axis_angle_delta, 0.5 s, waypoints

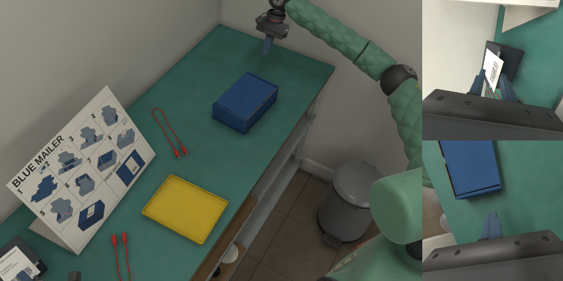R 900 -411 153, -7 27 -96, 97 26 0, 0. L 636 665 87, 92 19 -34, -33 -7 -94, 32. Base. Camera 36 543 1127, 50 -40 -77, -62 -79 1

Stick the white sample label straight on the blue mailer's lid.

right position: 0.0 0.0 0.0
left position: 0.1 0.0 0.0; gripper: 0.0
base: 0.0 0.0 0.0
